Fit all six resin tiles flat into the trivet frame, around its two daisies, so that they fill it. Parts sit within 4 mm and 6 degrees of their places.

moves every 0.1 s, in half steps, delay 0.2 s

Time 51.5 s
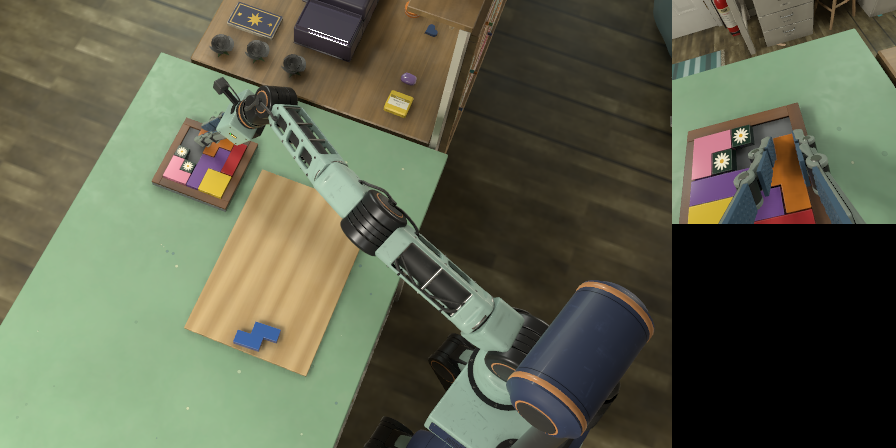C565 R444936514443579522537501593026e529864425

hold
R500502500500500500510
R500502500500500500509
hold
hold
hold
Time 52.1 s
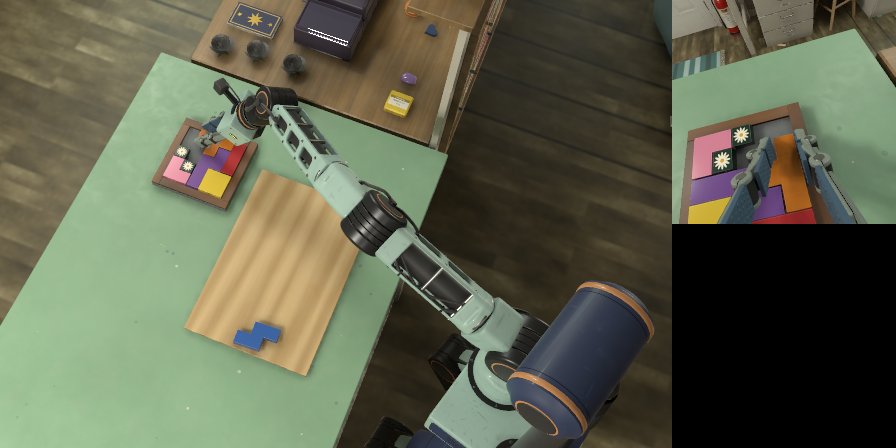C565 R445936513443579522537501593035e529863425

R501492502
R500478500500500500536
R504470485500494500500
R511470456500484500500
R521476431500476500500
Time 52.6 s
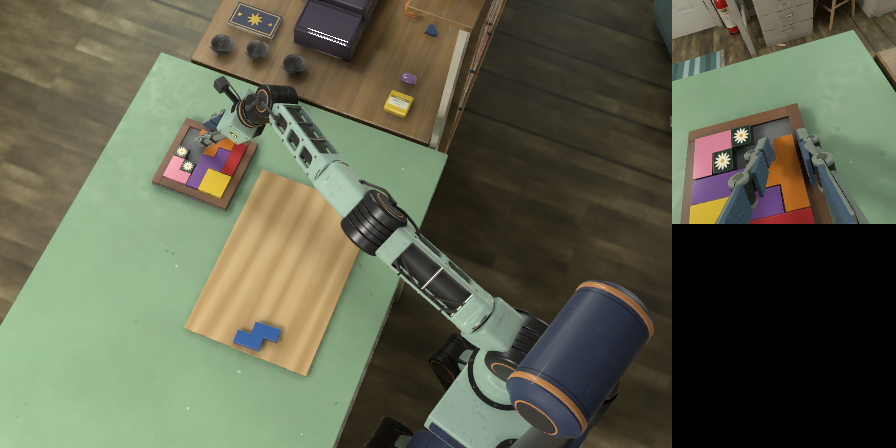C565 R445935514443579522537501593035e529863425

R527480415500468500500
R528484405500462500500
R530488404500460500500
R531490402499460498500
R530492400497460499500
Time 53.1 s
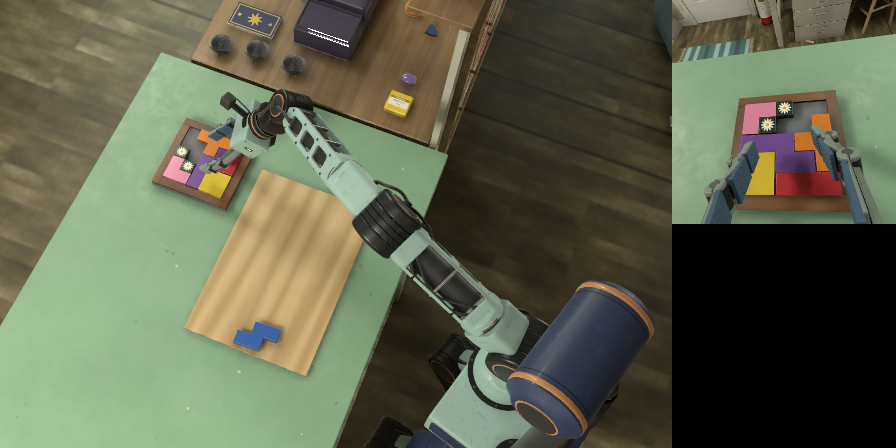C565 R450928495439579509514500599071e534847417

R530494400497460499500
R531498402497460499500
R532500403499460498500
R532500403499460498500
R531500402497458499500
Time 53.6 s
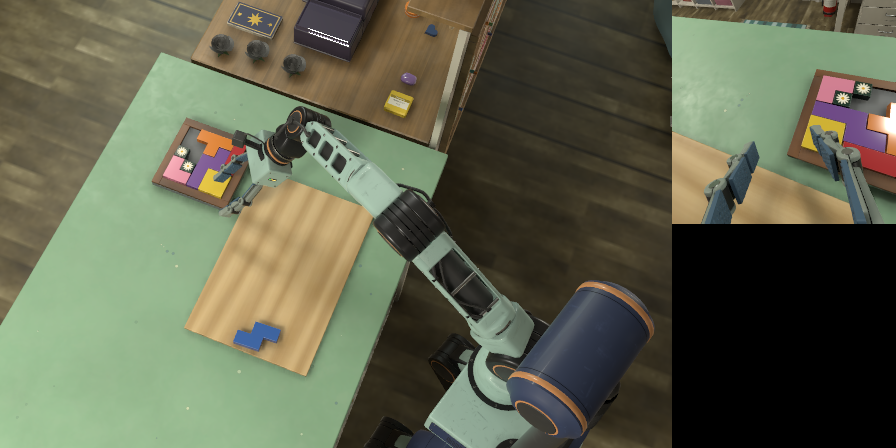C565 R458927468439578487478500598071e542834410

R531502402497458499500
R530504404499460498500
R531504402499460498500
R532506403499460498500
R532508403499460498500
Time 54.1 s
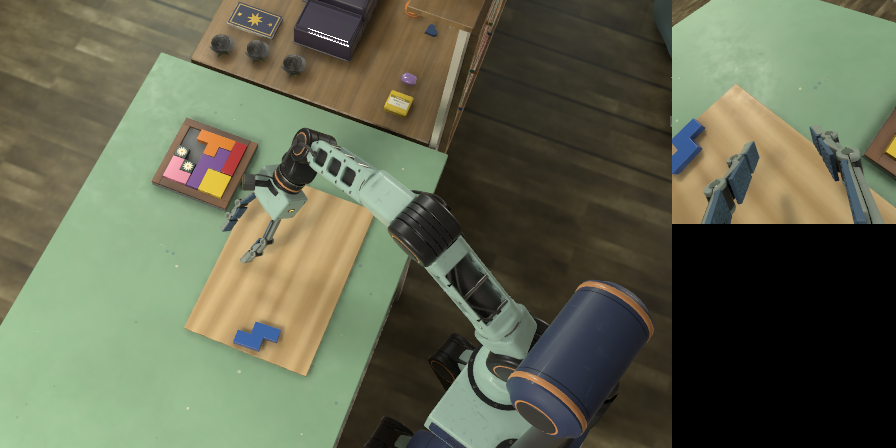C565 R467927442448578466444499583071e547828405

R532510403497460499500
R530514404497462499500
R528516414499462498500
R526518422499460498500
R522518437497464499500
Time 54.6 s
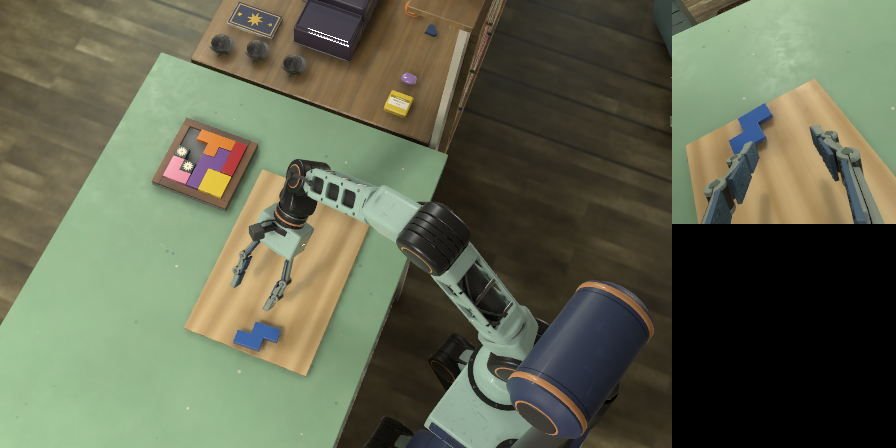C565 R475929416464578449418499558071e549824399

R516518456498474501500
R509514473500484500500e487506491
hold
hold
R501498502
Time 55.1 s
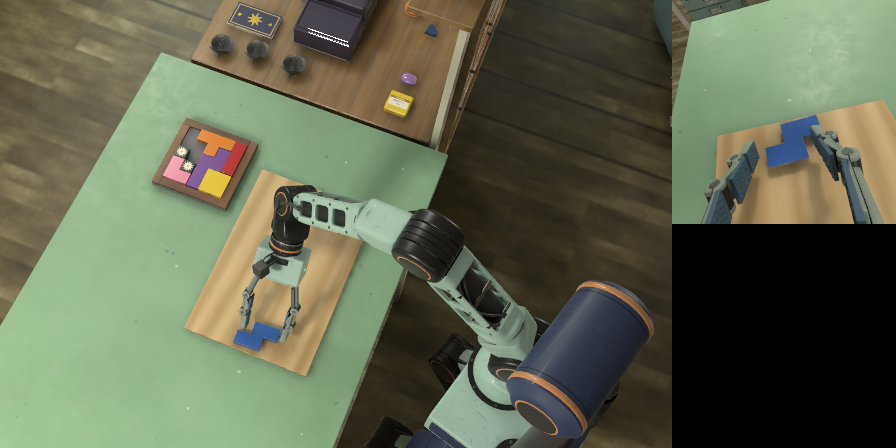C565 R480934401479578441406499533071e547825397

hold
R500506500
R501518502
R501520502
R500512500
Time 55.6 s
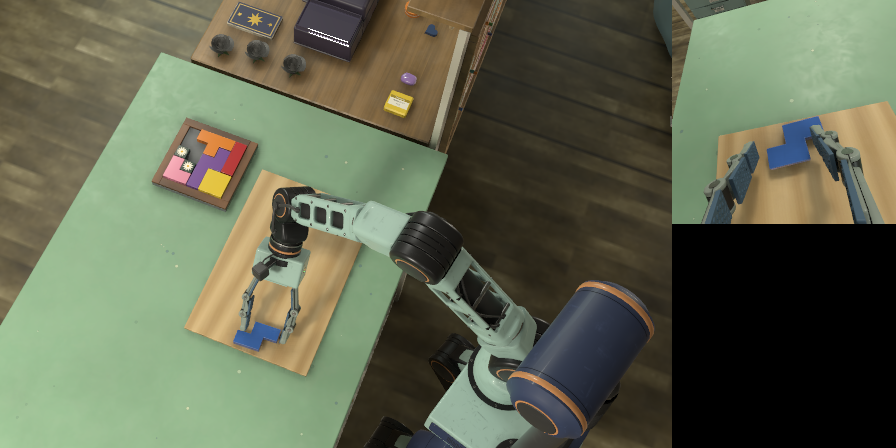C565 R480934400480578441405500532071e546825396

R500504500
hold
hold
R500500500500500500474
hold
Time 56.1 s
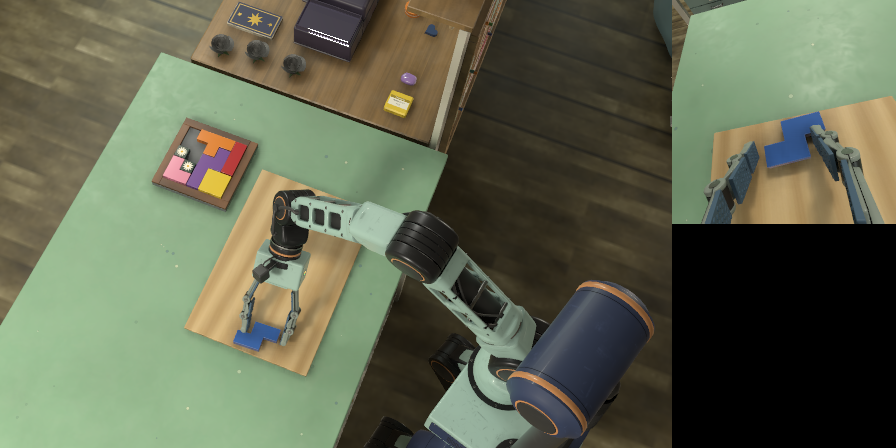C565 R481937400480578441405500533071e545826397

hold
hold
hold
hold
R500496500
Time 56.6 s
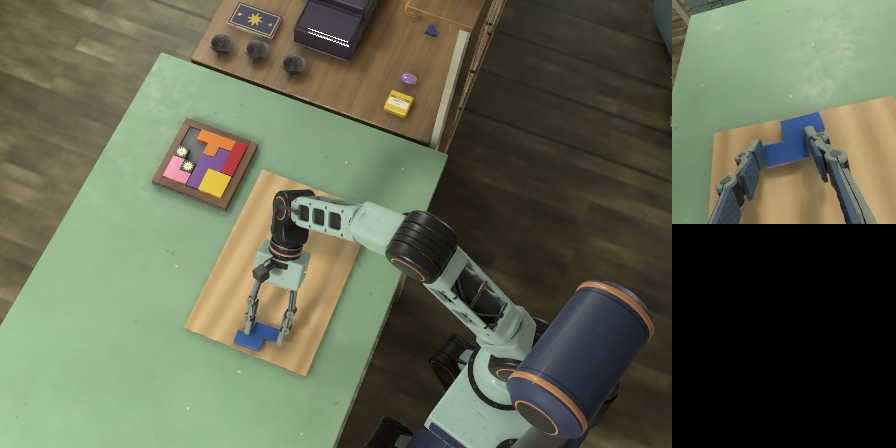C565 R481937400480578441405500533054e545826397

R500480500
R496464506500502500500
R488462526500510500500
R480468548498520501500
R472472568498530501500
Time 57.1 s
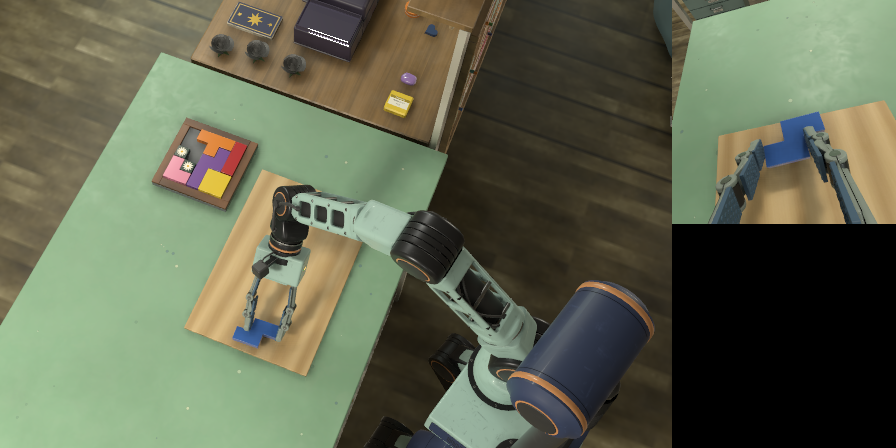C565 R480932402479578442406500534054e547825396

R467476582500536500500
R464482588500538500500
R464486588500538500500
R465490590500540500500
R465492590501540502500
